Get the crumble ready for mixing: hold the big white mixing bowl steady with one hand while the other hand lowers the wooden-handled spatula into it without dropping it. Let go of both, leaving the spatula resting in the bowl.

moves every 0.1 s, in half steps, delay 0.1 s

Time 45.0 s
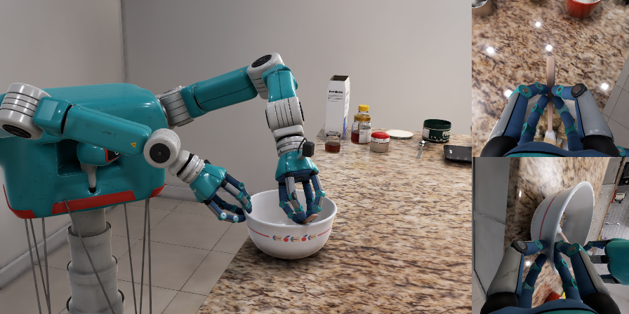C517 R504609512578563500544445429012t500483622i510500623m500509624r482500623e392557518 L531604490515580442445458428011t500512621i512500622m500488622r486500623e520551593

hold
hold
hold
hold
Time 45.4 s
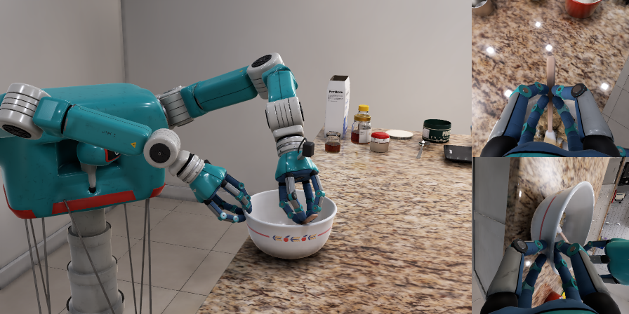C517 R504609512578563500544445429012t500483622i510500623m500509624r482500623e392557518 L531604490515580442445458428011t500512621i512500622m500488622r486500623e520551593

hold
hold
hold
Lt500494497i487500493r515500492
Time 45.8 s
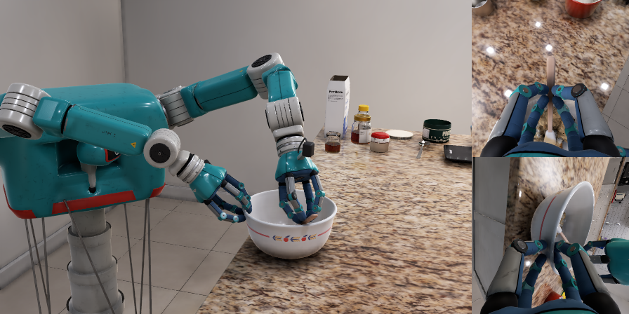C517 R504609512578563500544445429012t500483622i510500623m500509624r482500623e392557518 L531604490515580442445458428011t500512621i512500622m500488622r486500623e520551593

Lt500500499i495500496m500506496r507500495
Lt500508501i506500500m500494500r496500499
Lt500512502i511500501m500489501r490500500
Lt500512502i513500502m500488501r489500501
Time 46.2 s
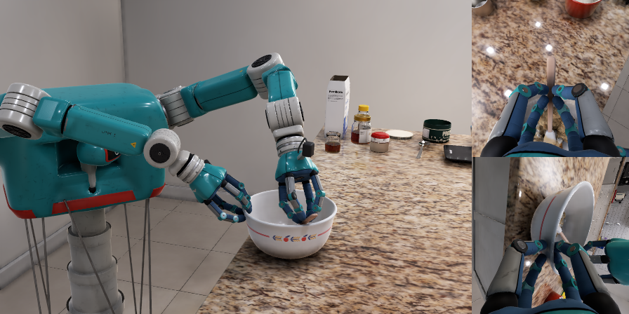C517 R504609512578563500544445429012t500483622i510500623m500509624r482500623e392557518 L531604490515580442445458428016t500516621i514500621m500486622r485500622e520551593

Lt500506501i509500501r492500501
Li504500501m500496501
hold
L497494503
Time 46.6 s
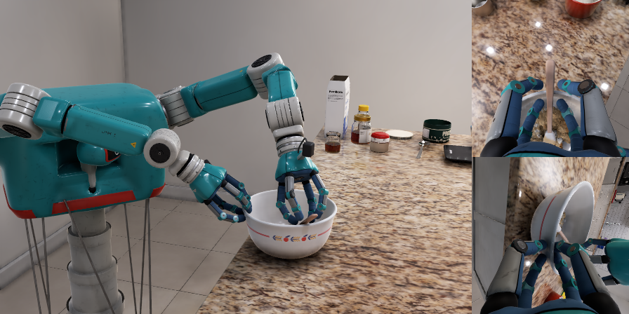C517 R504609512578563500544445429012t500483622i510500623m500509624r482500623e392557518 L531604490515580442445458428035t500524623i524500623m500476623r476500623e520551593

L496486507
L496478513
L495468517
Rt500500499i496500498m500495497 L492462520t500507500i507500499m500493499r493500500
